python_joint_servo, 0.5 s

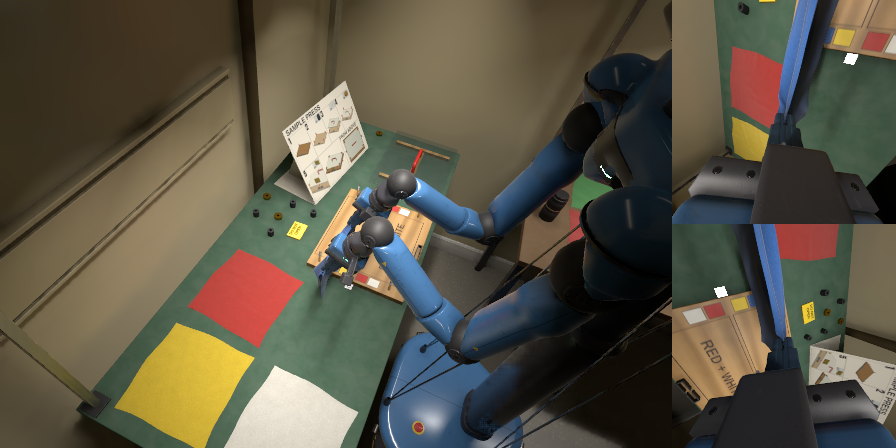R joints -24 10 115 -11 -99 -70, 532 -59 193, 46 0 -89, 89 1 46, 3. L joints -15 7 118 -7 -99 -77, 532 121 192, 46 0 -89, -89 0 -46, 3. Torso joints 747. Base. Camera 345 702 1069, 20 -63 -75, -91 -40 9
right.servo_j([-0.421, 0.174, 2.002, -0.192, -1.726, -1.229])
right.gripper.move(0.003)
left.servo_j([-0.268, 0.125, 2.066, -0.127, -1.726, -1.348])
left.gripper.move(0.003)
torso.move(0.747)
base.move(0.000, 0.000, 0.000)

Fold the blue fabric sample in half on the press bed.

right.servo_j([-0.187, 0.165, 2.003, -0.096, -1.659, -1.421])
right.gripper.move(0.005)
left.servo_j([-0.451, 0.254, 1.875, -0.218, -1.657, -1.186])
left.gripper.move(0.005)
